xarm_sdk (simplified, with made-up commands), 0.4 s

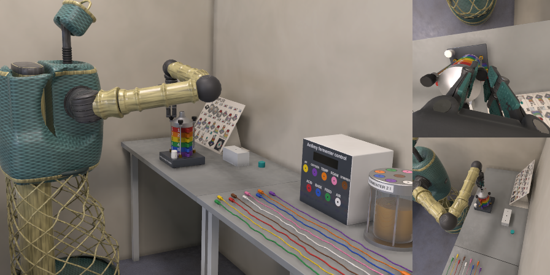R 572 -1 251, 0 0 -100, 46 89 0, 22. Base. Camera -618 -2487 780, 48 85 -23, 87 -49 2
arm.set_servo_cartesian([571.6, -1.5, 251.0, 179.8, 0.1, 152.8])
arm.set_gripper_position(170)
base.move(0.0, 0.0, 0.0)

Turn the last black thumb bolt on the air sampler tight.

arm.set_servo_cartesian([571.9, -1.8, 251.7, 180.1, -0.1, 103.8])
arm.set_gripper_position(103)
base.move(0.2, 0.0, 0.0)
